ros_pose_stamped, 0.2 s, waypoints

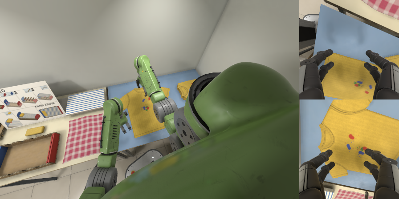R 524 -304 928, -1 0 -100, -100 3 1, 81, tips 18 -49 147, 18 48 147, -18 48 147, -18 -48 147. L 394 -45 881, 0 0 -100, 100 -2 0, 82, tips 18 49 146, 18 -49 147, -18 -49 147, -18 49 147. Base. Head -36 58. Camera 89 -42 1597, 43 -31 -85, -59 -81 0
right_pose: {position: {x: 0.5235, y: -0.3042, z: 0.9282}, orientation: {x: 0.697, y: -0.717, z: -0.003, w: 0.002}}
right_gripper: {position: 0.0810}
right_thumb: {thumb_x: 0.0184, thumb_y: -0.0494, thumb_z: 0.1467}
right_index: {index_x: 0.0184, index_y: 0.0476, index_z: 0.1468}
right_middle: {middle_x: -0.0184, middle_y: 0.0476, middle_z: 0.1468}
right_ring: {ring_x: -0.0184, ring_y: -0.0476, ring_z: 0.1468}
left_pose: {position: {x: 0.3941, y: -0.0446, z: 0.8806}, orientation: {x: -0.715, y: -0.699, z: 0.000, w: 0.001}}
left_gripper: {position: 0.0822}
left_thumb: {thumb_x: 0.0184, thumb_y: 0.0494, thumb_z: 0.1465}
left_index: {index_x: 0.0184, index_y: -0.0489, index_z: 0.1465}
left_middle: {middle_x: -0.0184, middle_y: -0.0489, middle_z: 0.1465}
left_ring: {ring_x: -0.0184, ring_y: 0.0495, ring_z: 0.1466}
base: {forward: 0.0000, left: 0.0000, turn_left: 0.000}
head: {pan: -0.627, tilt: 1.010}

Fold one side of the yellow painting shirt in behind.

right_pose: {position: {x: 0.5538, y: -0.2741, z: 0.9150}, orientation: {x: 0.793, y: -0.609, z: -0.001, w: 0.001}}
right_gripper: {position: 0.0741}
right_thumb: {thumb_x: 0.0184, thumb_y: -0.0447, thumb_z: 0.1467}
right_index: {index_x: 0.0184, index_y: 0.0439, index_z: 0.1468}
right_middle: {middle_x: -0.0184, middle_y: 0.0439, middle_z: 0.1468}
right_ring: {ring_x: -0.0184, ring_y: -0.0439, ring_z: 0.1468}
left_pose: {position: {x: 0.3729, y: -0.0497, z: 0.8675}, orientation: {x: -0.607, y: -0.795, z: 0.000, w: 0.001}}
left_gripper: {position: 0.0631}
left_thumb: {thumb_x: 0.0184, thumb_y: 0.0417, thumb_z: 0.1464}
left_index: {index_x: 0.0184, index_y: -0.0395, index_z: 0.1466}
left_middle: {middle_x: -0.0184, middle_y: -0.0395, middle_z: 0.1466}
left_ring: {ring_x: -0.0184, ring_y: 0.0399, ring_z: 0.1466}
base: {forward: -0.0003, left: -0.0003, turn_left: 0.000}
head: {pan: -0.612, tilt: 0.993}
